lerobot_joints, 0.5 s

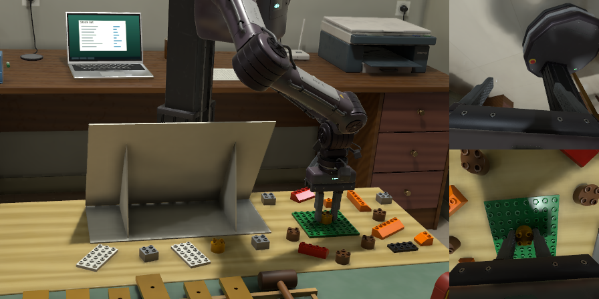R joints 50 48 -91 98 -60 -30 6, 359 -202 767, 0 0 -100, -81 -59 0, 30. L joints -12 -2 29 73 9 -91 -29, 184 349 643, -46 -19 -87, 21 -97 10, 110. Torso joints 812. Base. Camera 642 -1711 1472, -33 88 -34, 93 37 6
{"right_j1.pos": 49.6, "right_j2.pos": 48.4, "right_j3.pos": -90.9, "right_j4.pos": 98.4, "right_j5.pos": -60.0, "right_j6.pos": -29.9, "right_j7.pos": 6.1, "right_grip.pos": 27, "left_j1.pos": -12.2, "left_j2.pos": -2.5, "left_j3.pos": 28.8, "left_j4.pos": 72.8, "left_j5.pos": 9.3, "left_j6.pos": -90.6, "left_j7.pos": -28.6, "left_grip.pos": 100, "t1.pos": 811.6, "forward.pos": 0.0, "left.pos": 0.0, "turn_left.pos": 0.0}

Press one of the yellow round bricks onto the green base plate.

{"right_j1.pos": 49.4, "right_j2.pos": 48.2, "right_j3.pos": -91.0, "right_j4.pos": 98.0, "right_j5.pos": -59.8, "right_j6.pos": -30.0, "right_j7.pos": 5.9, "right_grip.pos": 40, "left_j1.pos": -12.2, "left_j2.pos": -2.5, "left_j3.pos": 28.8, "left_j4.pos": 72.9, "left_j5.pos": 9.3, "left_j6.pos": -90.8, "left_j7.pos": -28.6, "left_grip.pos": 100, "t1.pos": 810.9, "forward.pos": -0.1, "left.pos": 0.2, "turn_left.pos": 0.0}
